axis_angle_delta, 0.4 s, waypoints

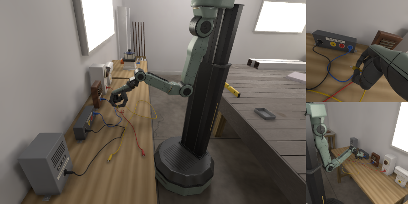R 563 -199 68, 27 22 -94, 62 -78 0, 0, tips 23 42 129, 26 66 131, 8 54 75, -13 52 68. Base. Camera 965 644 627, -56 -67 -49, -78 62 4

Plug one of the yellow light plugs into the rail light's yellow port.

position: -7.0 -12.9 0.0; rotation: -0.01 0.01 -1.00 18.8; thumb: 0.2 0.8 -0.4; index: 0.1 -0.8 -0.5; middle: 0.0 0.0 0.0; ring: 0.0 0.0 0.0
base: 0.0 0.0 0.0
